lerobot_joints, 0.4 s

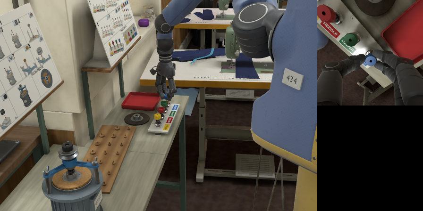R joints 62 138 -115 104 -42 10 154, -108 -899 81, 0 0 -100, -13 -99 0, 16, tips 0 -21 176, 15 15 177, -15 20 177. Torso joints 746. Base. Camera 1063 538 936, -55 -71 -44, -78 63 -4
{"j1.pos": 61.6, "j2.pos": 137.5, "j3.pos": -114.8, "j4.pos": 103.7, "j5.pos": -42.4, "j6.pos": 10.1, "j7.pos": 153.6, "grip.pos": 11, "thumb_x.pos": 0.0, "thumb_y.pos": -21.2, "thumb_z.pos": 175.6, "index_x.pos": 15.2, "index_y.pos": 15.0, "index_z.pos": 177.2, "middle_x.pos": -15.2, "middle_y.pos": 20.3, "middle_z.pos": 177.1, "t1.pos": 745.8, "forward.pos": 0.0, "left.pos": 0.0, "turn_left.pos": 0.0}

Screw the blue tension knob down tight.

{"j1.pos": 60.9, "j2.pos": 137.4, "j3.pos": -115.1, "j4.pos": 103.4, "j5.pos": -41.5, "j6.pos": 10.6, "j7.pos": 149.5, "grip.pos": 11, "thumb_x.pos": 0.0, "thumb_y.pos": -22.3, "thumb_z.pos": 175.7, "index_x.pos": 15.2, "index_y.pos": 16.1, "index_z.pos": 177.3, "middle_x.pos": -15.2, "middle_y.pos": 21.5, "middle_z.pos": 177.2, "t1.pos": 745.8, "forward.pos": -0.1, "left.pos": 0.1, "turn_left.pos": 0.0}
